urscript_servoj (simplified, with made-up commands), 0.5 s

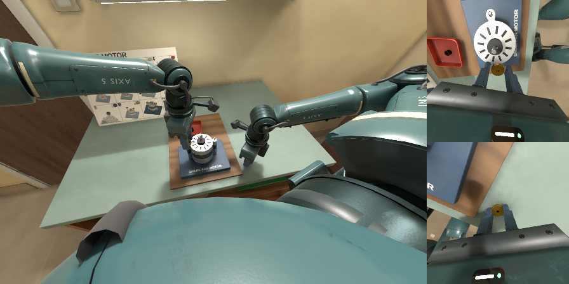R joints 90 80 -115 135 -110 72 -148, 290 -300 17, 1 -1 -100, 46 -89 1, 23. L joints 108 -8 -110 81 -68 72 136, 399 -112 128, 0 0 -100, -80 60 0, 32. Torso joints 377. Base. Head -29 50. Camera 96 -38 480, 56 -32 -76, -49 -87 0
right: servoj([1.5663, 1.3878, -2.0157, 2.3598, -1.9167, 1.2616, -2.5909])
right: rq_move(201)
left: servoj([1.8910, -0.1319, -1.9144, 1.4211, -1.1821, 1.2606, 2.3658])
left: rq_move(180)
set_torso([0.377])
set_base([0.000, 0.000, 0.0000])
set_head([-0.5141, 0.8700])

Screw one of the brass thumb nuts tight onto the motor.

right: rq_move(255)
left: servoj([1.8800, -0.1276, -1.9001, 1.4232, -1.2010, 1.2710, 2.2751])
left: rq_move(215)
set_head([-0.5135, 0.8686])
